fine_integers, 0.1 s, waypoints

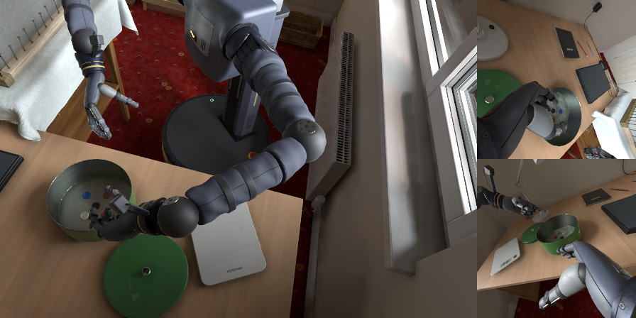R 454 158 113, -45 69 -56, 87 47 -12, 96, tips 15 -12 123, 21 106 124, 4 106 125, -13 107 122, -28 104 102. L 585 402 176, 8 -93 -37, -78 -29 56, 26, tips 15 -18 124, 15 -76 126, 6 -44 74, -10 -40 66, -22 -39 59. Camera 569 758 842, -38 -39 -84, -83 53 14
45396,15798,11344,-11912,-18580,-4825,9600,1495,-1203,12307,2111,10565,12424,395,10634,12532,-1254,10669,12162,-2815,10436,10222,58472,40239,17557,18303,-8238,6625,2632,1484,-1829,12444,1483,-7561,12566,632,-4362,7394,-1008,-3983,6571,-2156,-3922,5944

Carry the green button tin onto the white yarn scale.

45328,15740,11238,-11829,-18599,-4758,9600,1492,-1200,12307,2113,10562,12425,393,10631,12533,-1256,10666,12164,-2816,10434,10224,58519,39439,16163,17318,-8516,6472,2634,1498,-1808,12418,1497,-7583,12557,613,-4376,7373,-1015,-3992,6521,-2103,-3936,5909
